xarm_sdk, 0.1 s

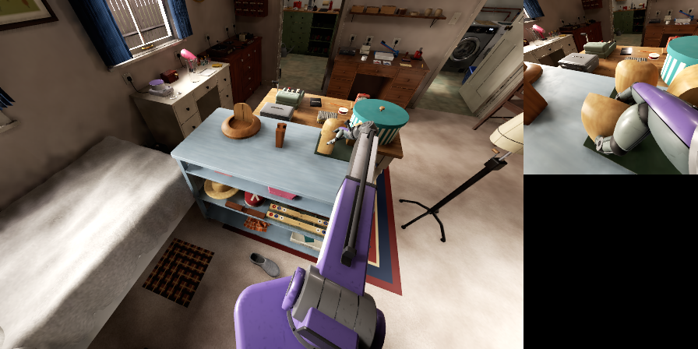R 788 -396 93, 22 61 -76, 88 -46 -11, 51, tips 15 12 122, 20 77 123, 4 79 122, -13 76 120, -28 78 107. Base. Head -12 49. Camera 33 154 754, 65 -13 -75, -20 -98 0
arm.set_servo_cartesian([788.0, -396.4, 93.4, -171.7, -40.1, 57.4])
arm.set_gripper_position(468)
arm.move_thumb(15.1, 11.9, 122.4)
arm.move_index(20.5, 77.3, 123.2)
arm.move_middle(3.8, 78.9, 122.5)
arm.move_ring(-12.7, 76.1, 119.7)
arm.move_little(-27.6, 77.9, 106.7)
base.move(0.0, 0.0, 0.0)
head.move(-11.5, 48.6)

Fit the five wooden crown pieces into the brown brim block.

arm.set_servo_cartesian([788.1, -396.4, 93.4, -171.7, -40.1, 57.4])
arm.set_gripper_position(443)
arm.move_thumb(15.0, 12.0, 122.3)
arm.move_index(21.5, 71.3, 123.2)
arm.move_middle(3.9, 79.0, 122.4)
arm.move_ring(-12.6, 76.0, 119.7)
arm.move_little(-27.6, 69.9, 107.7)
base.move(0.0, 0.1, 0.0)
